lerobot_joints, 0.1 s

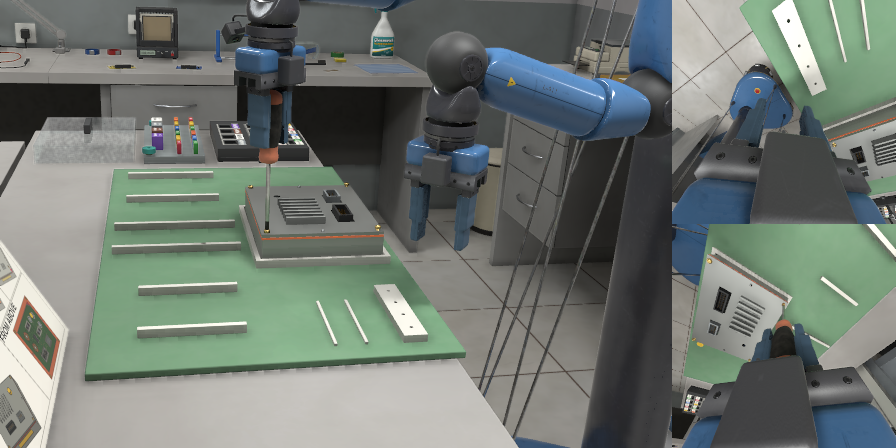R joints -32 50 45 0 -95 -100, 606 116 1062, 0 0 -100, 74 67 0, 30. L joints 10 -4 111 0 -107 40, 400 270 968, 0 0 -100, 76 -65 0, 50. Torso joints 832. Base. Camera 760 1238 1342, -21 -92 -34, -98 20 5
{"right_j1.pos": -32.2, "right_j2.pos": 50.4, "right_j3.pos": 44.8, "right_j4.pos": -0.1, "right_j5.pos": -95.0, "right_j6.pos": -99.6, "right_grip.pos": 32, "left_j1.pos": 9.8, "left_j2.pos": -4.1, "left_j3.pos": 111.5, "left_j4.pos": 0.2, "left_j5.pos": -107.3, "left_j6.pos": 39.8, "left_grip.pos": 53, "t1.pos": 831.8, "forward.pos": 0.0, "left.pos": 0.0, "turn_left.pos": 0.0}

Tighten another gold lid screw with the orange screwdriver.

{"right_j1.pos": -32.2, "right_j2.pos": 50.5, "right_j3.pos": 43.6, "right_j4.pos": 0.0, "right_j5.pos": -94.0, "right_j6.pos": -110.0, "right_grip.pos": 1, "left_j1.pos": 9.8, "left_j2.pos": -4.0, "left_j3.pos": 111.3, "left_j4.pos": 0.2, "left_j5.pos": -107.4, "left_j6.pos": 39.8, "left_grip.pos": 53, "t1.pos": 831.6, "forward.pos": 0.0, "left.pos": 0.1, "turn_left.pos": 0.0}
